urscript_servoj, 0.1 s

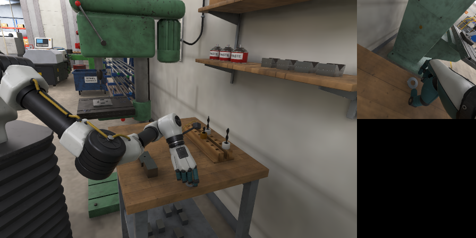R joints -10 60 97 30 -108 142, 278 -621 15, 10 -9 -99, -71 -70 -1, 29, tips 16 17 107, 16 77 108, 6 44 74, -10 40 66, -22 39 60. Torso joints 388. Camera -329 -813 489, 87 35 -34, 38 -92 3
servoj([-0.1714, 1.0476, 1.6990, 0.5256, -1.8765, 2.4706])
rq_move(178)
set_thumb([0.016, 0.017, 0.107])
set_index([0.016, 0.077, 0.108])
set_middle([0.006, 0.044, 0.074])
set_ring([-0.010, 0.040, 0.066])
set_little([-0.022, 0.039, 0.060])
set_torso([0.388])

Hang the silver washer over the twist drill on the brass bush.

servoj([-0.1623, 1.0198, 1.6850, 0.4941, -1.8735, 2.4531])
rq_move(179)
set_index([0.016, 0.077, 0.107])
set_little([-0.021, 0.039, 0.059])
